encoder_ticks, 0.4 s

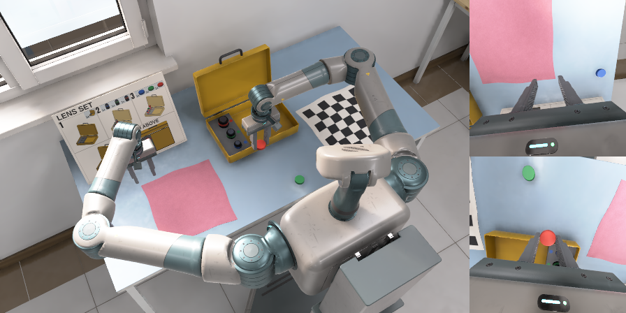R joints 91 25 -95 110 -91 86 -94, 537 -59 103, 0 0 -100, 1 100 0, 41. L joints 82 54 -82 95 86 -91 40, 625 374 97, 0 0 -100, 0 100 0, 55. Torso joints 651. Base. Camera -233 425 1432, 49 -24 -84, -48 -88 -3
3085,2332,966,3300,1017,3021,973,41,2981,2664,1110,3130,3022,1008,2509,55,651,0,0,2048

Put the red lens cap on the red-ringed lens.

3090,2246,983,3046,1039,3037,805,29,2955,2717,1116,2985,3011,1042,2312,55,650,0,0,2048
